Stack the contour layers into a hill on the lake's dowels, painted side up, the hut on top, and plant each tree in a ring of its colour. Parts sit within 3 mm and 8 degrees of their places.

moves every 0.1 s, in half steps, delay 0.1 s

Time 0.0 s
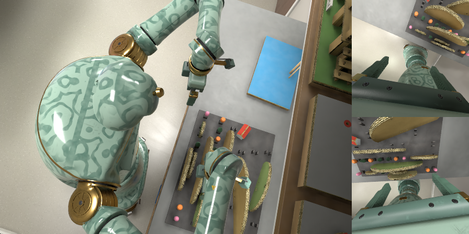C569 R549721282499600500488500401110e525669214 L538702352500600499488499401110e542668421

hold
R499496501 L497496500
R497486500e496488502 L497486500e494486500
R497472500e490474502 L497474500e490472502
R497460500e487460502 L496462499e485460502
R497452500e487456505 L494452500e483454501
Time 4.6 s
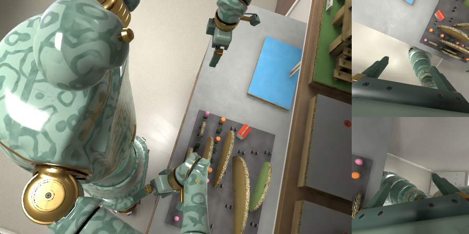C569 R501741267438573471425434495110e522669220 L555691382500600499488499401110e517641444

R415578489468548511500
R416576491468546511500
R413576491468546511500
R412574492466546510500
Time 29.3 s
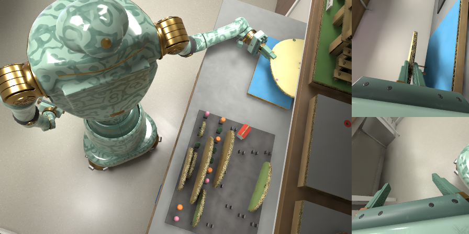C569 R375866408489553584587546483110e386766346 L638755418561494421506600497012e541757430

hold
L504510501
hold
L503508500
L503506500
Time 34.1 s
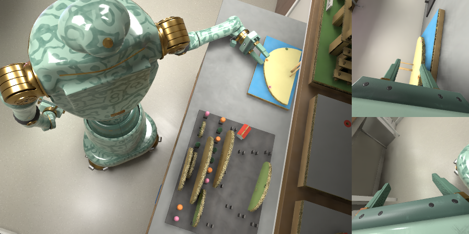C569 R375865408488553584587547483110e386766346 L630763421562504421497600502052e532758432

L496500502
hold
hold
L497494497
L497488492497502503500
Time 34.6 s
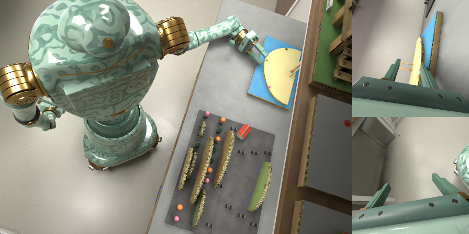C569 R375865408488553584587547483110e386766346 L630762421561504421497600502052e532758432

L499480472493506507500
L504472446491510513500
L507470416491516516500
L506470394492518520497
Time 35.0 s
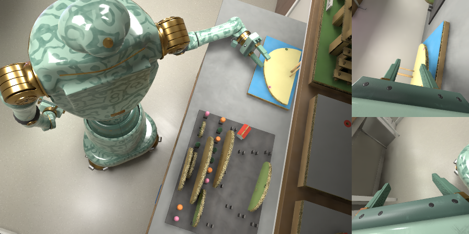C569 R375865408488553584587547483110e386766346 L630758411556504417489599497052e532758432

L501472373494520524500e511498500
L492476364498520528494e513498501
L483484359505518530500e516496501
R500500500 L476488361511514529495
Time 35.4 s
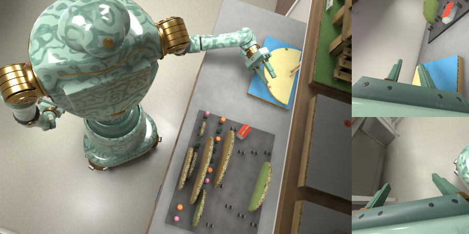C569 R375865408488553584587547483110e386766346 L629753383543513411469595499043e535758431

L469488363514512529500
L461486366514512529500
L457482370514512529500
L454480379514510529500e559478500
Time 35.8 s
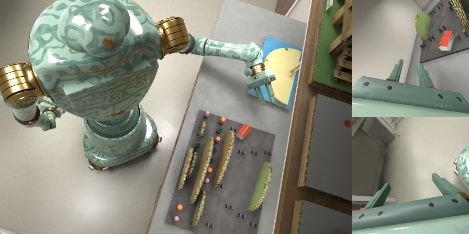C569 R375865408488553584587547483110e386766347 L622750355531530410451586512038e542755433

L452478387515510528500e568476492
L450478394515508528500
L449478402514506526500
L448476406514504526500
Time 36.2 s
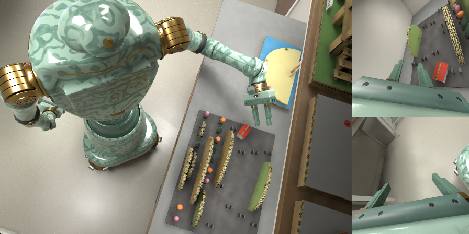C569 R375865408488553584587547483110e386766347 L612746333519544412436573523038e557749430

L447472410514502526500e582460464
L444470416515500528500e582456456
L440470423515500528500e582448453
L435470432517498526500e577438452
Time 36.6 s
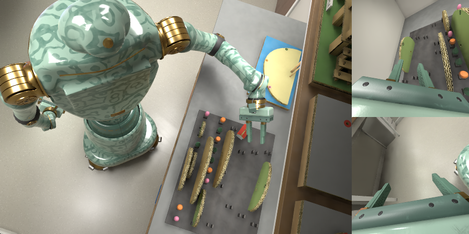C569 R375865408488553584587547483110e386766346 L600740315510555417423557529038e574740422

L427472441520498529500e573432448
L420472451521496530500e566430444
L415480462524494533500e556438440
L411488472528492534500e543452430
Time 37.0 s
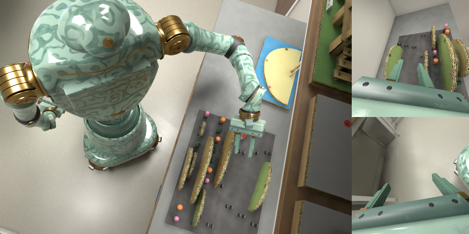C569 R375865408489553584587547483110e386766347 L584735304500568427412535533038e587726410

L407496477530492533500e528470420
L406502478532494530500e518482407
L414508481532494521500e508492406
L427512482529494516500
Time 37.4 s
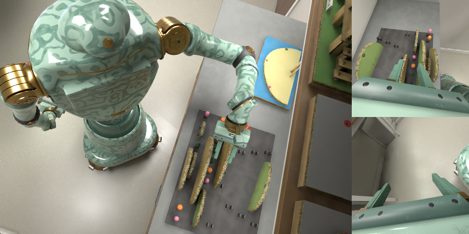C569 R375865408488553584587547483110e386766346 L565735299489581443406509532038e591722392

L447512487522494512500
L469510493514496508500
L487506499
L494502500
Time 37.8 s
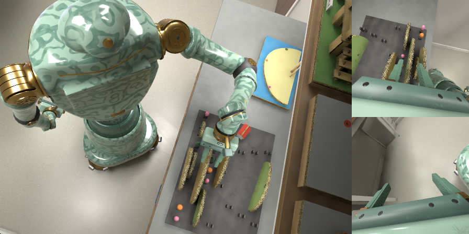C569 R375865408488553584587547483110e386766347 L557737297486587452405501530038e591721383

hold
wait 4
L501508501500498500497
L503518500501498501488
L503530500
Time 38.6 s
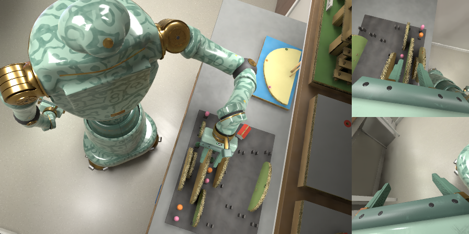C569 R375865408488553584587547483110e386766347 L557739297486587452404500529026e591722384

L500538500
L500536500
L500526500
L500512500
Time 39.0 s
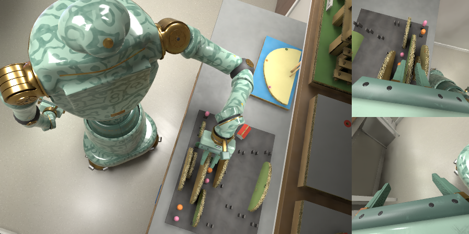C569 R375865408488553584587547483110e386766347 L557746297485587453404500529026e589726386

L500504500500498500497
L500500500500500500497
L499498501500500500486
hold
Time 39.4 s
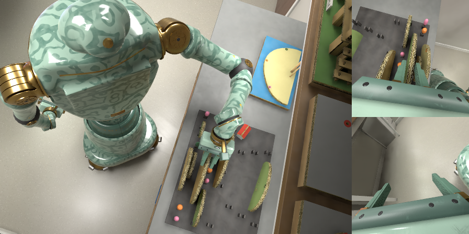C569 R375865408488553584587547483110e386766347 L557747297485587453404500529011e589726386

hold
hold
L500490500
L500478500
L499458501
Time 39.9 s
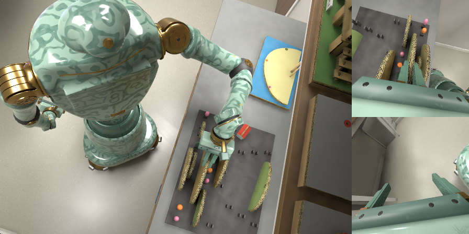C569 R375865408488553584587547483110e386766347 L557745297485587453404500529011e590725385

L500438503497502500500e509474487
L503414508492506500500e514466497
L509398517486510501500e519458509
L521392525480512498500e520454529
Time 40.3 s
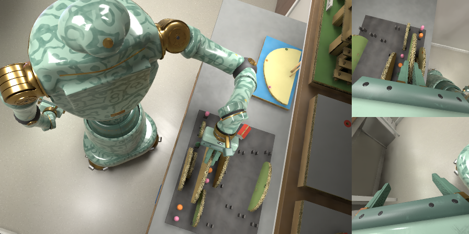C569 R375865408489553584587547483110e386766346 L558731298484585450405501531011e592717385

L531394531477514495500e516458542
L538412532477512490500
L542438528478510488500
L552464521481510485500
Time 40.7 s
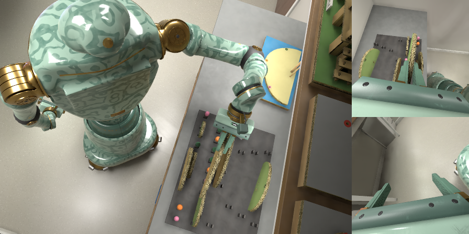C569 R375865408488553584587547483110e387766347 L565711304483577438408511538011e595710394

L561482516481508482500
L570506516479510475500e487528553
L579524518482510470500e478552548
L582538529485510467500e468572544
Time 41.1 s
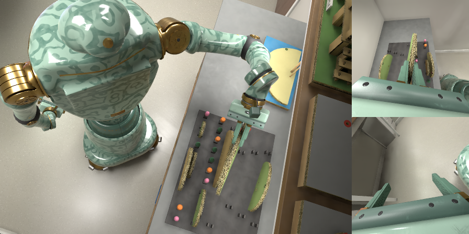C569 R375865408488553584587547483110e386766347 L578709308488569429414529543011e593716405

L581546545486508468500e455586543
L576550568490504469500e441596543
L573550586492502471500
L568548603493500472500
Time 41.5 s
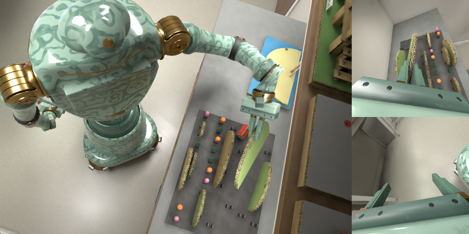C569 R375865408488553584587547483110e387766347 L595718319499564423426551544011e581734414

L558544614495498473500
L549534621495496473500e418566536
L542526626493496472500e419558529
L536522629493496469500e420550522
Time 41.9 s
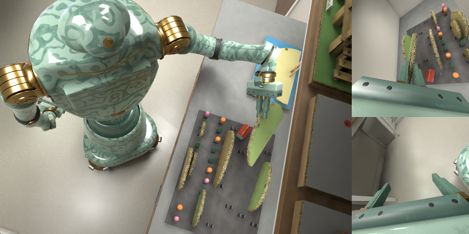C569 R375865408488553584587547483110e386766346 L607727347513557419439569539011e564748422

L531518632493494469500e424544514
L526514631490492469500e428540504
L524514631487490467500e435536494
L522516632486488465500e440534483
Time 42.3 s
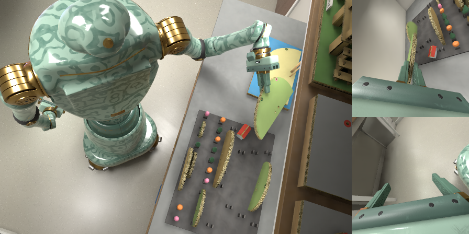C569 R375865408488553584587547483110e386766346 L614730374529546416455584531011e549757424

L521518631485486467500e454528474
L521524631483484465500e466524466
L521530628482484464500e480520465
L519534621480482465500e493516466
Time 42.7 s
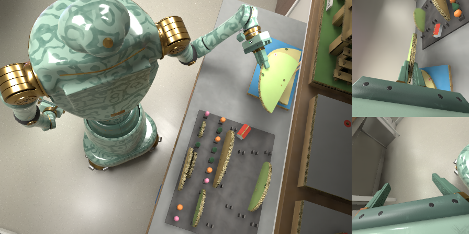C569 R375865408488553584587547483110e386766347 L617733399545529416473594518011e542762419

L517534608480482465500e506510470
L515530587483484471500e512504475
L514526567486486476500
L510518545489490485500
